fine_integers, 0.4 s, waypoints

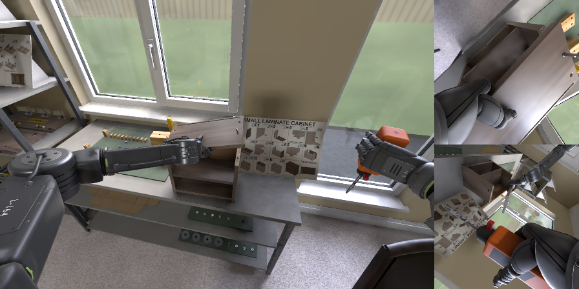R 537 -270 1207, 95 -25 -19, 24 97 -4, 38, tips 5 2 106, 17 61 109, 3 45 101, -10 45 98, -27 63 93. L 687 191 1060, 100 3 6, -6 13 99, 8, tips 16 -30 103, 18 -52 107, 3 -50 106, -11 -53 103, -22 -53 92. Base. Head 12 38. Camera 140 17 1483, 77 16 -62, 21 -98 0
53659,-26968,120732,1864,17542,-2139,3832,504,220,10553,1694,6130,10869,315,4494,10063,-994,4497,9825,-2663,6269,9255,68722,19062,105979,10580,12408,11587,835,1619,-3010,10315,1837,-5170,10736,274,-5041,10636,-1063,-5316,10293,-2209,-5346,9184,0,0,0,2095,6634

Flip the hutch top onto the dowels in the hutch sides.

53617,-26959,120785,1870,17560,-2137,2378,328,2105,10655,1642,4226,10572,407,3410,9381,-903,3548,9277,-2662,6217,9262,68617,19199,111248,8659,13752,9193,0,2130,-7352,6802,1478,-1526,8650,442,-3125,9588,-1065,-5306,10292,-2199,-5332,9181,-4,4,1,2092,6634
